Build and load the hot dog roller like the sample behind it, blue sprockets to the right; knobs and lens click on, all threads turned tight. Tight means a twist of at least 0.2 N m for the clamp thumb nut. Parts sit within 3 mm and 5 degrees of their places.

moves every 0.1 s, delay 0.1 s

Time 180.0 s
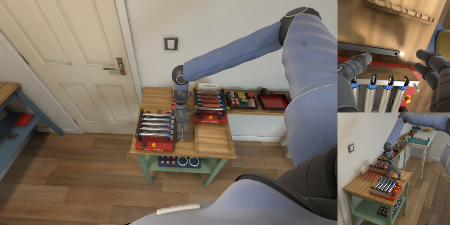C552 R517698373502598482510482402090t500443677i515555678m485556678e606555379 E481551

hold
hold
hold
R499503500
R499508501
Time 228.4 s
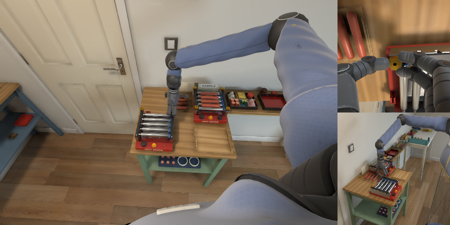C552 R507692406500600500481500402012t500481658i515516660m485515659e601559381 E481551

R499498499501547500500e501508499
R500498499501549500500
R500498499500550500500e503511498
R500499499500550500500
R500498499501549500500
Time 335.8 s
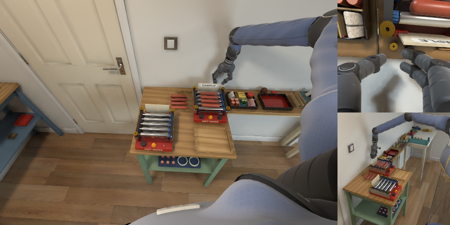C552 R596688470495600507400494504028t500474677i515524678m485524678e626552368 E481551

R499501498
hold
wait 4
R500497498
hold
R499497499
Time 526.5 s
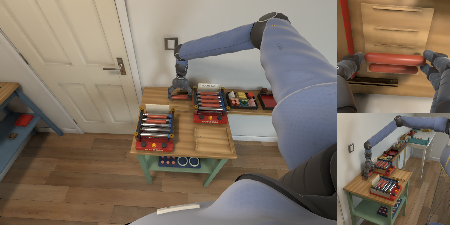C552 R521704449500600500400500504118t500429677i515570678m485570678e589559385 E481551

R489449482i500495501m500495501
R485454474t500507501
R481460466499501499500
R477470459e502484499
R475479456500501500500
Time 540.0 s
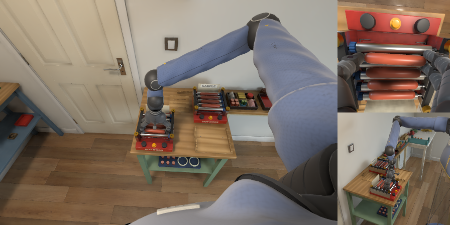C552 R480693370492600501401492507120t500428676i515571678m485571678e582561387 E481551

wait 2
Ri500501500
hold
R499497499500500499500
R499492499500500497500
R499487499500500495500t500499500m500499500
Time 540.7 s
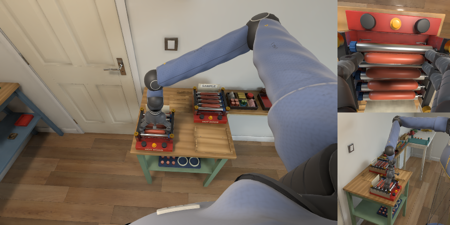C552 R481693370493600501400493507126t500426676i515574678m485574678e582561387 E481551

R498483499500500495500e486484504
R499477498499500495500
R498470495m500501500
R498463494500500499500m500501500
R499462493
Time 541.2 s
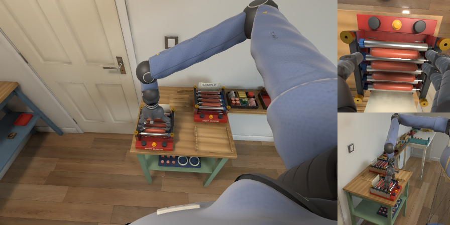C552 R480680369500600500400500507127t500425676i515574678m485574678e576550388 E481551

R498463494e504478499
R497468494e499473499
R497475496e497471499
R498484496e496476498
R499489498e498484498
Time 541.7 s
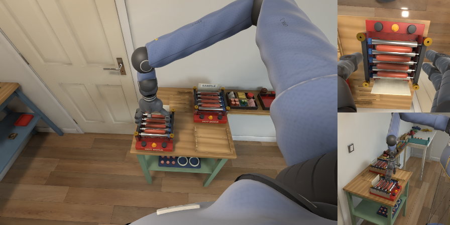C552 R479666367500600500400500507127t500425676i515574678m485574678e576539388 E481551

R500495498
hold
hold
hold
hold
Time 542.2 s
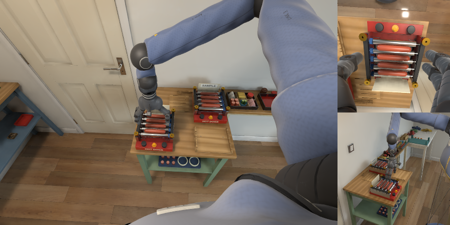C552 R480662367500600500400500507127t500425676i515574678m485574678e575534388 E481551

hold
hold
hold
hold
hold
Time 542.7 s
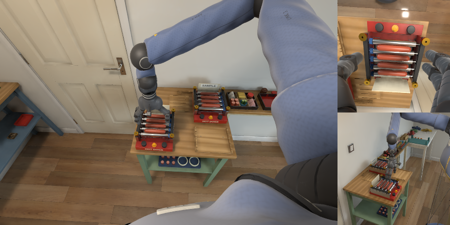C552 R479662367500600500400500507127t500425676i515574678m485574678e575534388 E481551

hold
hold
hold
hold
hold
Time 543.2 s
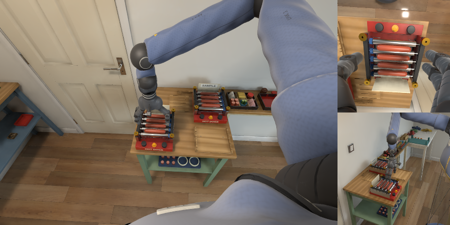C552 R479662367500600500400500507127t500425676i515574678m485574678e575534388 E481551

done
